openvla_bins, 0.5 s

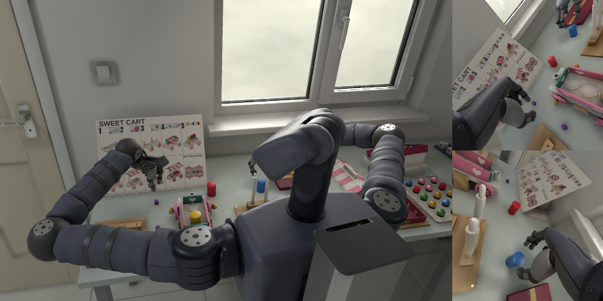R 145 93 1338, -2 85 53, -94 -19 27, 49, tips 15 15 124, 24 79 125, 6 79 125, -10 40 66, -21 39 60. L -239 115 1140, -2 85 53, -30 50 -81, 11, tips 15 -28 124, 16 -66 125, 6 -43 74, -10 -41 66, -21 -39 60. Base. Camera 868, 2 -85 -53

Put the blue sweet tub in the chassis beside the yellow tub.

127 150 138 128 128 128 132 128 128 128 128 128 128 128 128 128 128 128 128 128 128 128 128 128 128 128 128 128 29 128 128 128 128 128 128 128 128 128 128 128 128 128 128 128 128 128 128
